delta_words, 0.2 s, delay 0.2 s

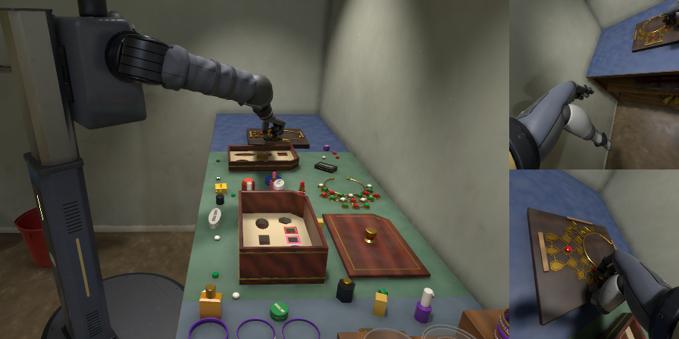R 82 483 1454, 3 100 4, 65 -5 76, 3, tips 18 33 106, 18 57 108, 7 45 63, -10 42 56, -22 42 51. L -454 227 1581, 0 100 0, -73 0 -68, 96, tips 15 12 123, 21 -106 124, 4 -106 125, -13 -107 122, -28 -104 102. Base. Camera 1290, 1 39 92, 100 -2 0

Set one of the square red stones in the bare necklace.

R right 2 up 5 near 1 open 8t500494500i499506500m500500501r500500501l501499501 L right 0 B500500500
